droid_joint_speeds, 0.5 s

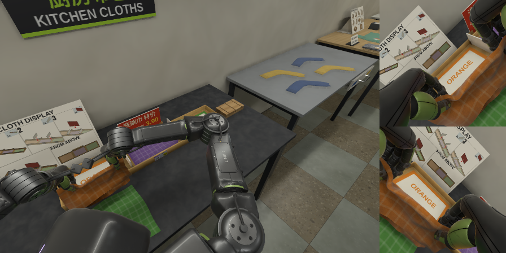R joints 96 37 -84 110 -114 81 -116, 504 -86 188, -1 0 -100, 98 18 -1, 0, tips 15 38 125, 21 52 126, 4 51 126, -13 47 122, -28 49 109. L joints 101 36 -90 109 68 -75 65, 506 70 187, -1 -3 -100, -98 21 0, 0, tips 18 -46 124, 21 -61 125, 4 -49 126, -12 -49 122, -27 -52 109. Torso joints 352. Base. Camera -14 -54 764, 60 -45 -66, -61 -79 -2

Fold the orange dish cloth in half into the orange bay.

[-0.17, -0.17, -0.08, -0.56, -0.11, -0.30, -0.30, 1.00, 0.000, 0.000, 0.000, 0.000, 0.000, 0.000, 0.000, 0.000, 0.000, 0.000, 0.000, 0.000, 0.000, 0.000, 0.000, -0.27, -0.06, 0.00, -0.53, -0.02, 0.49, -0.30, 1.00, 0.000, 0.000, 0.000, 0.000, 0.000, 0.000, 0.000, 0.000, 0.000, 0.000, 0.000, 0.000, 0.000, 0.000, 0.000, -0.006, 0.000, 0.000, 0.000]
